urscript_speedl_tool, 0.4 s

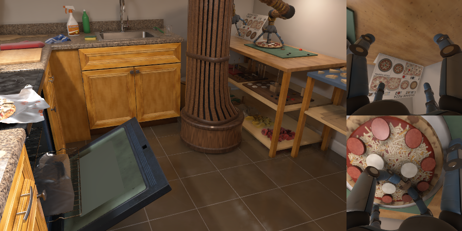R 969 524 2822, 0 100 0, 22 0 97, 34, tips 0 -27 163, 138 0 165, 0 27 163, -137 0 165. L 667 407 3018, 36 81 47, -91 42 -2, 195, tips 0 110 179, 110 0 179, 0 -110 179, -110 0 179. Base. Camera 1353, 0 43 90, 100 0 0

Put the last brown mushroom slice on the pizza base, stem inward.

speedl(in_tool([0.001, 0.000, 0.000, 0.00, 0.00, 0.00]), a=5) # right
rq_move(205) # right
set_thumb([0.000, 0.000, 0.000]) # right
set_index([0.017, 0.000, -0.012]) # right
set_middle([0.000, 0.003, -0.001]) # right
set_ring([-0.019, 0.000, -0.015]) # right
speedl(in_tool([0.000, 0.000, 0.000, 0.00, 0.00, 0.00]), a=5) # left
rq_move(0) # left
set_thumb([0.000, 0.000, 0.000]) # left
set_index([0.000, 0.000, 0.000]) # left
set_middle([0.000, 0.000, 0.000]) # left
set_ring([0.000, 0.000, 0.000]) # left
set_base([0.000, 0.000, 0.000])
